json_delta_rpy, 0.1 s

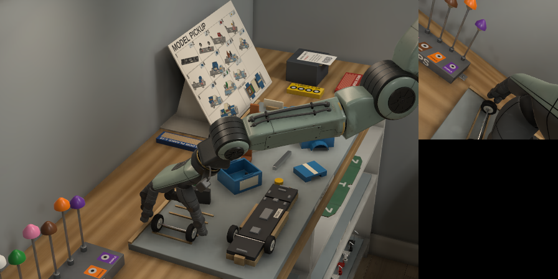R 574 467 56, 0 1 -100, 98 18 1, 115, tips 20 -13 148, 31 125 149, 8 126 150, -14 49 79. Camera -189 1366 937, 51 -70 -50, -81 -59 -2

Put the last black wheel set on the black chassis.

{"arm": {"grip": 0.99, "thumb": {"thumb_x": 0.1, "thumb_y": 6.4, "thumb_z": 0.7}, "index": {"index_x": 0.0, "index_y": -2.3, "index_z": 1.1}, "middle": {"middle_x": 0.1, "middle_y": -2.6, "middle_z": 0.1}}}
